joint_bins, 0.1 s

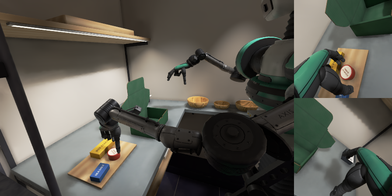R joints -16 64 36 135 53 -77 35, 423 -372 253, 23 -3 -97, 96 -13 23, 96, tips 15 -12 123, 23 106 124, 6 106 125, -10 40 66, -21 39 60. L joints 64 28 -51 58 78 -65 -37, 635 153 90, 0 -1 -100, -60 80 -1, 70, tips 15 -4 125, 24 -89 126, 6 -89 125, -10 -40 66, -21 -39 59. Torso joints 355. Base. Camera 343 590 441, 29 -91 -30, -96 -28 -8

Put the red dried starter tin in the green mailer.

128 127 129 128 128 128 128 255 128 128 128 128 128 128 128 128 128 128 128 128 128 128 128 128 129 128 129 128 128 129 187 128 128 128 128 128 128 128 128 128 128 128 128 128 128 128 128 133 126 128
